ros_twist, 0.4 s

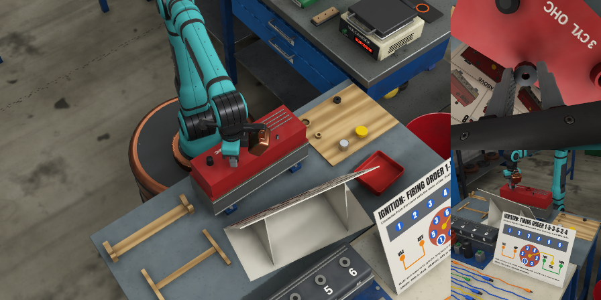R 546 -163 209, 1 0 -100, -72 70 0, 26. Camera 1324 -681 1553, -49 31 -81, 61 79 -7

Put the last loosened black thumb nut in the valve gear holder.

twist: {linear: {x: 0.017, y: 0.152, z: 0.081}, angular: {x: 0.00, y: 0.00, z: -0.40}}
gripper: {position: 0.000}
